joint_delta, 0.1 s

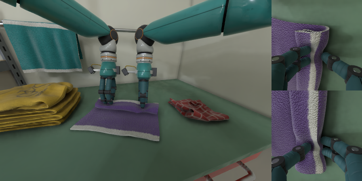R joints 89 22 -76 53 98 -91 54, 510 -28 884, -24 2 -97, 97 -9 -24, 18, tips 0 -19 146, 12 15 147, -12 17 147. L joints 99 29 -103 54 120 -81 -149, 530 104 887, -24 2 -97, 96 -12 -24, 18, tips 0 17 146, 12 -18 146, -12 -19 146. Torso joints 483. Base. Head 0 24. Camera 200 0 1073, 91 0 -41, 0 -100 0

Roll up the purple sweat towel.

R500504500509498501506489t500506500i500494500m500495500 L502505500511497506506482t500495500i500503500m500504500 B500500500
